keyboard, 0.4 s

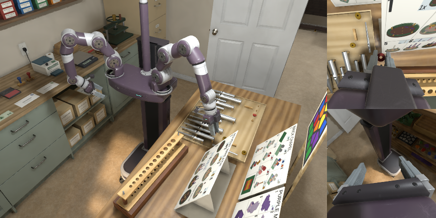R -444 996 1402, 69 68 25, 34 0 -94, 94. L 284 958 965, 25 94 -24, -71 1 -70, 23. Base. Camera 1147, 0 63 77, 100 0 0

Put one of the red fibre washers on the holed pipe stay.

L> a93 r10 s3 e11 x9
